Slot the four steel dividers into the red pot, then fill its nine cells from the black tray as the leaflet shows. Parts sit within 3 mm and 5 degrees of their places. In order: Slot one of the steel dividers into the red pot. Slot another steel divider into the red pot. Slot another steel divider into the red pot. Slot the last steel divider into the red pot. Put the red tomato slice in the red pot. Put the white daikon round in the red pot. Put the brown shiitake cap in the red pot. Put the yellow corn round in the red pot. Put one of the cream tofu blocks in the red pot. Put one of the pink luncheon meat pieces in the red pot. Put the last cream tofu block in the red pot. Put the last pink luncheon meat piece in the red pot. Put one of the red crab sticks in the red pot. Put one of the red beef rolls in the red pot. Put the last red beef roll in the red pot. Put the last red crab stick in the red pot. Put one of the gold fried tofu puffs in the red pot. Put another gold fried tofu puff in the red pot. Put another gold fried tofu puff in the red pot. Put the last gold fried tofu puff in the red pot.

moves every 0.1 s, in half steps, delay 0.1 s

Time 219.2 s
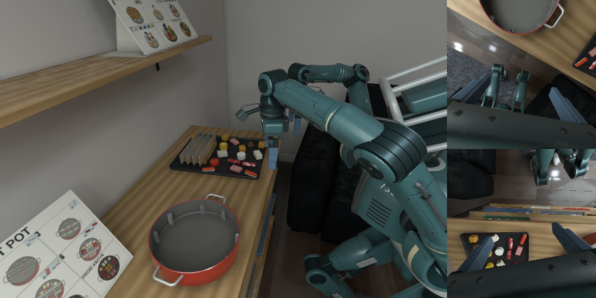C531 R559615471499600500494500400110e627576501 L524601400500600500506500600110e563560337

hold
R500494500 L500494500
R500482500e500482500 L500482500e500482500
R500466500e500464500 L500466500e500464500
R500454500e500454500 L500452500e500456500
R500446500e499452497 L500446500e501456503
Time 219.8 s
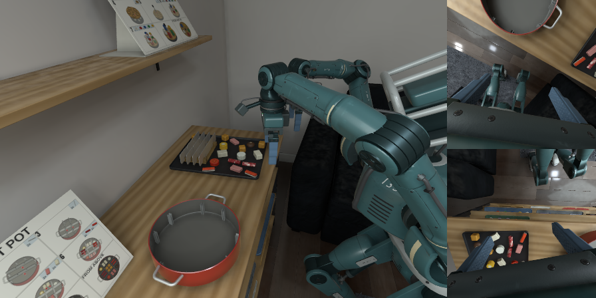C531 R559608471499600500494500400110e627569500 L524594400500600500506500600110e563554337

R500450500e499454497 L500452500e501458503
R500458500e500458500 L500458500e500458500
R500466500e499462502 L500464500e499458497
R500476500e501468504 L500476500e497462495
hold
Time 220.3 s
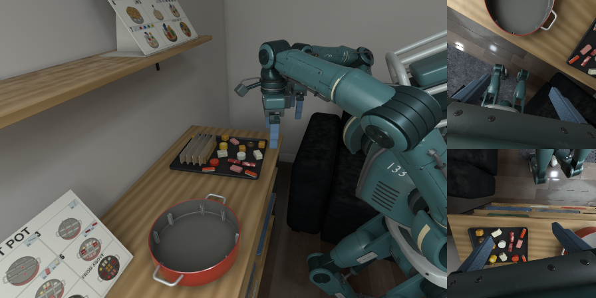C531 R559597471499600500494500400110e627558501 L524584400500600500506500600110e563543337

hold
hold
hold
hold
B500499501
B499496508
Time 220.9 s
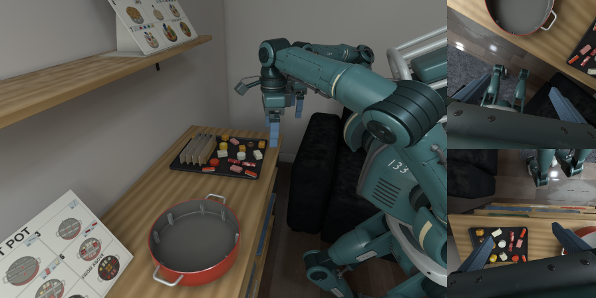C531 R559597471499600500494500400110e627558501 L524584400500600500506500600110e563543337

B497491521
B496484534
B495478546
B494473555
B494470564
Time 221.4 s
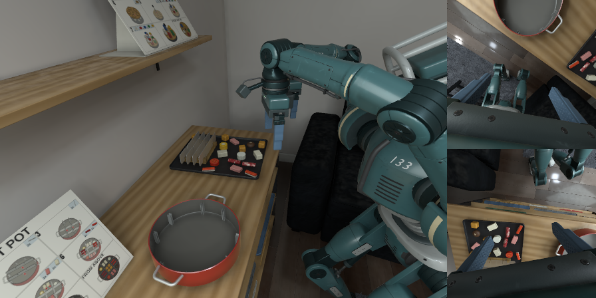C531 R550597470499600500508500400110e613558509 L525584395500600500493500600110e572543338

B493467571
B493465574
B493463576
B493464576
B493465573
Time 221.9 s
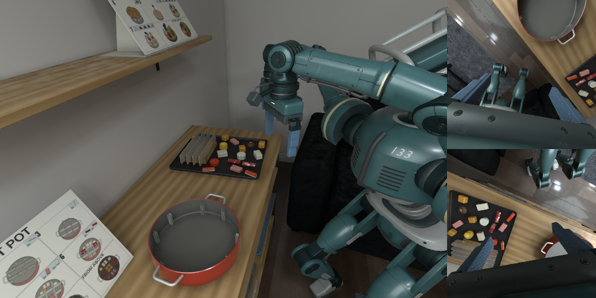C531 R532597464499600499535500406110e581558519 L528584386500600500465500594110e589543343

B494468568
B494472560
B495477550
B496482539
B497487527
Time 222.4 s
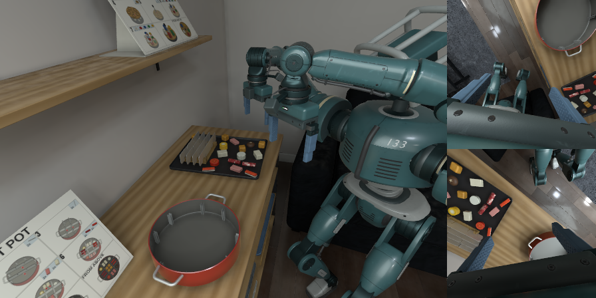C531 R519597457499600499554500416110e556558521 L533584379500600500446500584110e601543351

B498493515
hold
B500500501
B500499502
B499498505
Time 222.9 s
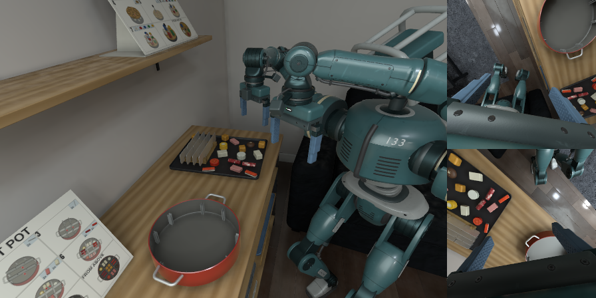C531 R518597455499600499556500417110e553558520 L533584378500600500444500583110e602543352

B499497506
B499496508
B499495509
B499495510
B498495511
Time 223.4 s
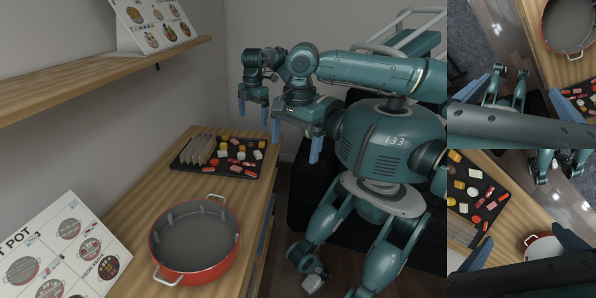C531 R516597454499600499559500419110e549558520 L534584378500600500441500581110e604543353

B498494513
B498493514
B499493515
B498493515
B498493516
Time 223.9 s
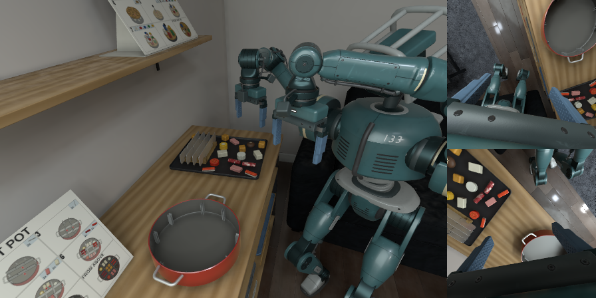C531 R514597452500600499563500422110e543558520 L535584376500600500437500578110e607543356

B498492517
B498492517
B498492518
B498492518
B498491518
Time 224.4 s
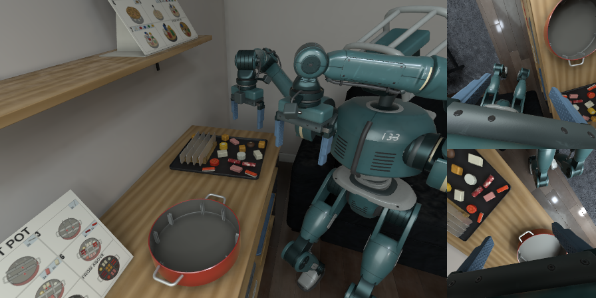C531 R511597449500600499568500426110e535558518 L537584374500600500432500574110e610543359

B498491517
B498492517
B498492517
B498492517
B498493516
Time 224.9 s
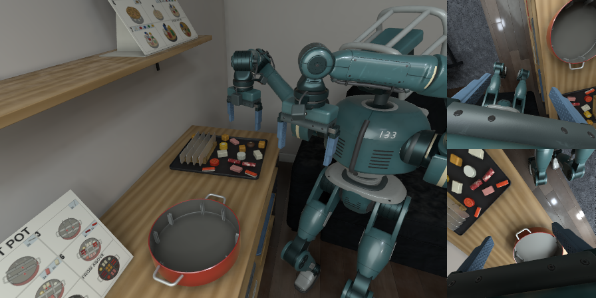C531 R508597445500600499572500431110e528558516 L539584373500600500428500569110e612543362

B498493515
B498493514
B498494514
B499495513
B499495511
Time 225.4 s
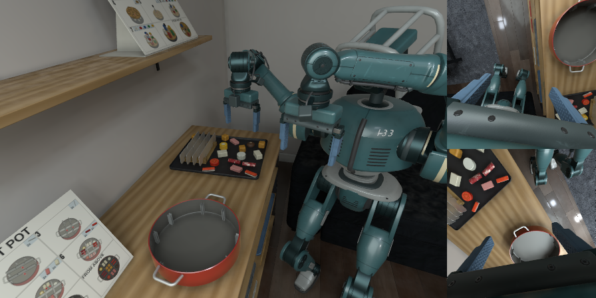C531 R505597442500600499576500435110e522558514 L541584372500600500424500565110e614543365

B499495509
B499496508
B499497507
B499497506
B499498505
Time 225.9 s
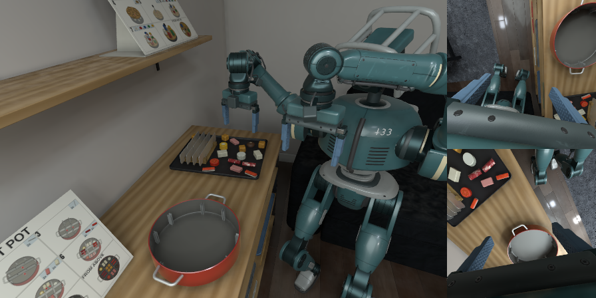C531 R504597441500600499578500437110e519558513 L542584371500600500422500563110e615543366

hold
B500499501
hold
hold
hold
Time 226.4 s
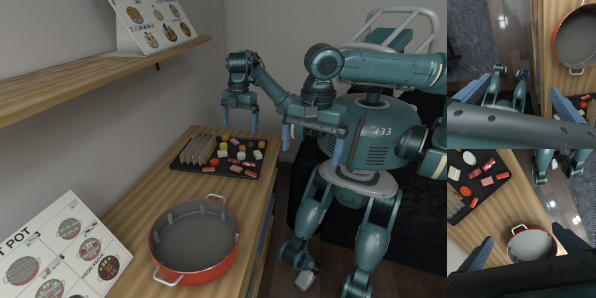C531 R504597441500600499578500438110e518558513 L542584371500600500422500562110e616543367

hold
hold
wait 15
R497500503500504500500
R491502508499510502500
R483504513499516502500
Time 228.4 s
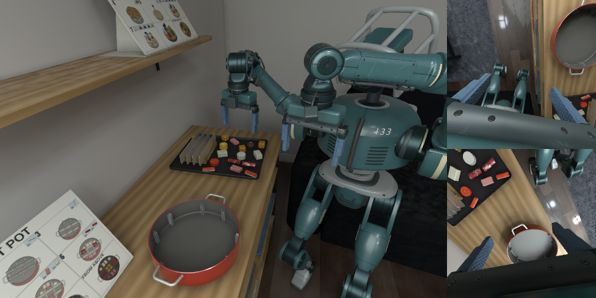C531 R503597441499600499577500436110e518558514 L542584371500600500422500562110e616543367

R477504520499522504500e509506516
R470506528499528504500e516506520
R465508535498534506500e517510525
R461512540496542505500e516516529
R457514545496546505500e515520530
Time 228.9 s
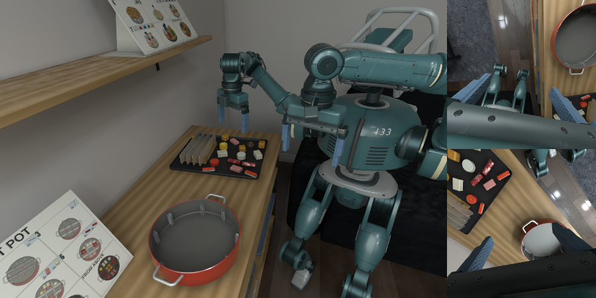C531 R496599448496600498558501419110e521561519 L542584371500600500422500562110e616543367

R455518552497550503500e517522531
R455524559497552503500e519526532
R456530561497556503500e518530534
R459536564497556501500e516534533
R461542565496558501500e517538531
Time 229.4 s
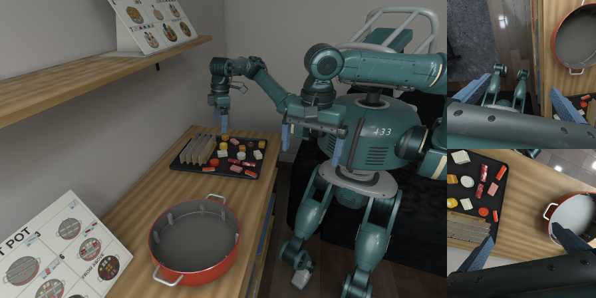C531 R484606463492600497513498401110e526569528 L542584371500600500422500562110e616543367

R464546564496556499500e515542530
R469552561497556497500e512544527
R474556559499554497500e511544525
R480560554499552497500e509546522
R484560547499548496500e508546520
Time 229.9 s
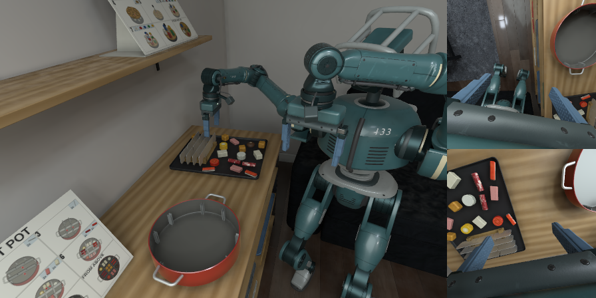C531 R475619479493600497462495408110e530581536 L542584371500600500422500562110e616543367

R487562540500544494500e502546513
R489560532500540494500e502542511
R493558527499536496500e501542509
R496554524501532496500e502536507
R496548518501526496500e499532504
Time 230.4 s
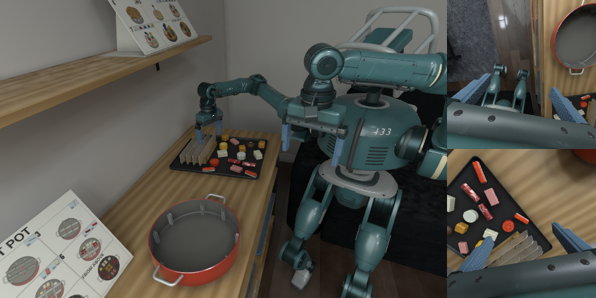C531 R472636488497600498430497429110e530593539 L542584371500600500422500562110e616543367

R498542512501522496500e496528501
R499534508501518496500e497522501
R500526506501514498500e501518503
R501518504501508498500e498512499
R501510503501504498500
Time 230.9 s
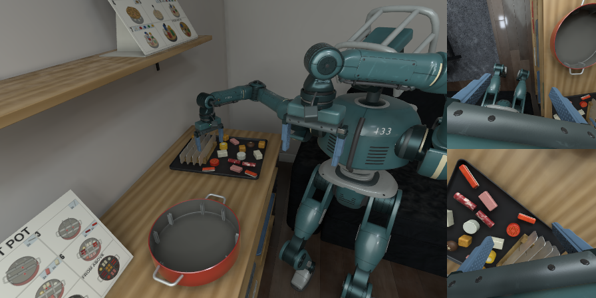C531 R472645491500600500418499442110e530598539 L542584371500600500422500562110e616543367

R500502500
hold
hold
R499500502500502500460
R490502516500508500460
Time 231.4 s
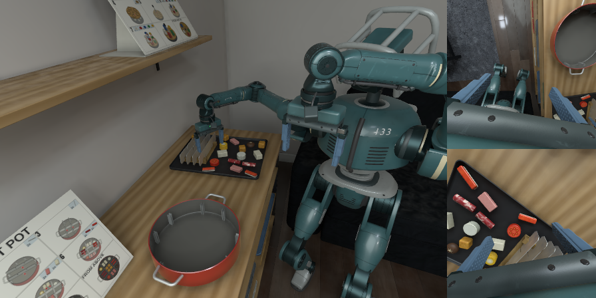C531 R472646491500600500418500443110e530598539 L542584371500600500422500562110e616543367

R478502533500516500460
R466504550502524501460
R457504564502530501460
R453506571500532500460e498504499
R452506573499534502460e492508497
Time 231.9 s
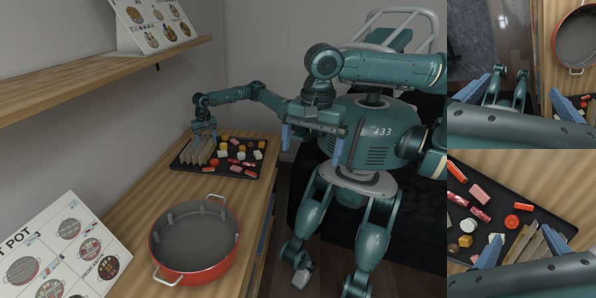C531 R464647503500600500408501461065e530598539 L542584371500600500422500562110e616543367

R452504573501536503461
R450504574502536501500
R450506574502534501500
R450506572500534500500
R452504574500536500500e462508476
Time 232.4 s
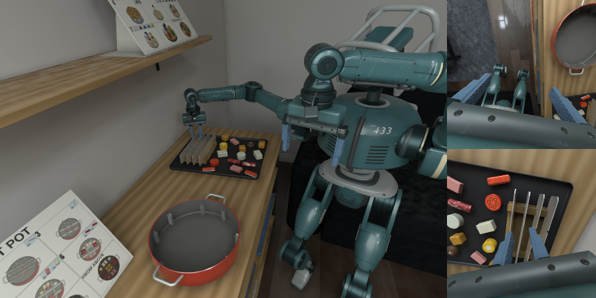C531 R450648523500600500400500493022e524598536 L542584371500600500422500562110e616542367

R450504574501536503500
R452504566501532503500
R459504560502528501500
R468502546502522501500
R478502528502514501500
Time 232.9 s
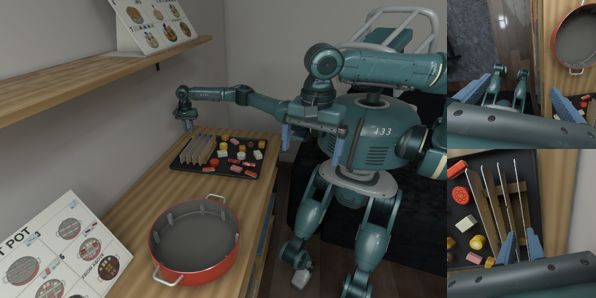C531 R438649542501600500403501523022e511600526 L542584371500600500422500562110e616543367

R489502513502506501500
hold
hold
hold
R504518495
